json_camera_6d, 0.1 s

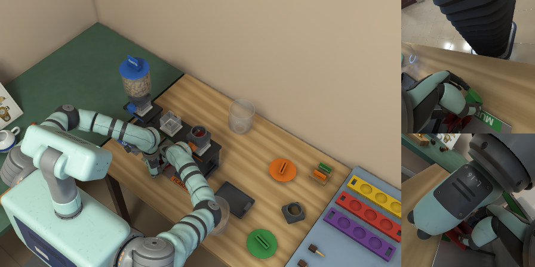R -145 111 1709, -6 59 80, -48 -73 50, 9, tips 12 27 103, 17 49 105, 3 49 104. L -193 142 1696, -17 17 97, -40 -91 9, 18, tips 16 -18 105, 16 -58 105, 5 -38 53. Base. Camera 1478, -1 -60 -80
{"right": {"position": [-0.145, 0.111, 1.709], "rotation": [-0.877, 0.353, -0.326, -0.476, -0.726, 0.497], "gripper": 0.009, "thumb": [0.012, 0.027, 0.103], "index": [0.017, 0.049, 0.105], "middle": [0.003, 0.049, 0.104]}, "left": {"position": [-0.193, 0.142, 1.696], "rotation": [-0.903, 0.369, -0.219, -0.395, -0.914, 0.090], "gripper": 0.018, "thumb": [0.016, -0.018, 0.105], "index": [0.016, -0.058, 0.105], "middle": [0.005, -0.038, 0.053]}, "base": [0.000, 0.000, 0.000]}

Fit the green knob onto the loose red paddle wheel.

{"right": {"position": [-0.145, 0.119, 1.716], "rotation": [-0.877, 0.352, -0.328, -0.477, -0.724, 0.498], "gripper": 0.000, "thumb": [0.015, 0.044, 0.098], "index": [0.017, 0.035, 0.099], "middle": [0.004, 0.041, 0.102]}, "left": {"position": [-0.184, 0.137, 1.699], "rotation": [-0.904, 0.370, -0.216, -0.395, -0.914, 0.091], "gripper": 0.003, "thumb": [0.016, -0.056, 0.088], "index": [0.019, -0.022, 0.086], "middle": [0.005, -0.037, 0.053]}, "base": [0.000, 0.000, 0.000]}
